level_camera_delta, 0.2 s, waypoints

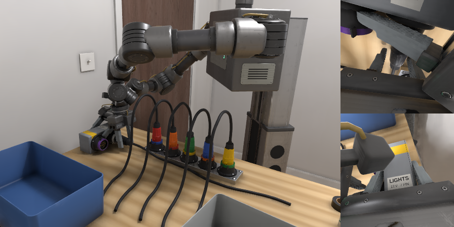R -282 433 999, -47 54 -70, -83 1 56, 66. L -168 462 973, 14 99 -10, 56 0 83, 49. Base. Camera 496, 1 33 95, 100 -2 0

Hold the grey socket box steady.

R500501500501500501460 L500500500500500500460 B500500500
